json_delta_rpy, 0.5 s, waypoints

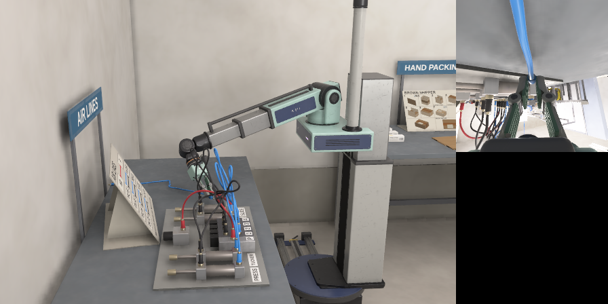R 611 359 863, -40 59 -70, -82 -57 0, 11. Base. Camera 632 2211 1591, -5 -96 -28, -100 6 -1

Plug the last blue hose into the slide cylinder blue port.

{"arm": {"position": {"x": -29.4, "y": -4.6, "z": 115.8}, "rotation": {"roll": -12.3, "pitch": -8.3, "yaw": 10.8}, "grip": 0.00}, "base": {"forward": 0.0, "left": -0.1, "turn_left": 0.0}}
